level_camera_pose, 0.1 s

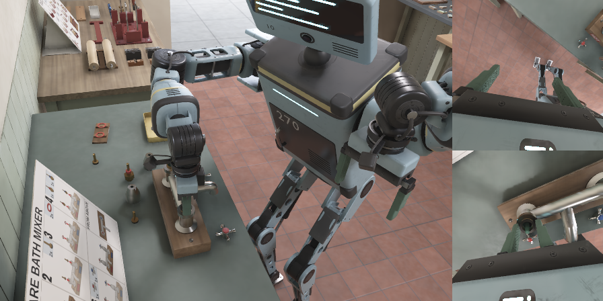R -64 730 698, 0 100 0, -17 0 99, 33. L 296 508 532, 0 100 0, -62 0 79, 110. Base. Camera 850, 3 62 79, 100 -5 0
R484683424500600500483500599033 L574627383500600500438500579110 B500500500

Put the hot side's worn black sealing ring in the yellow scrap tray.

R484682424500600500483500599028
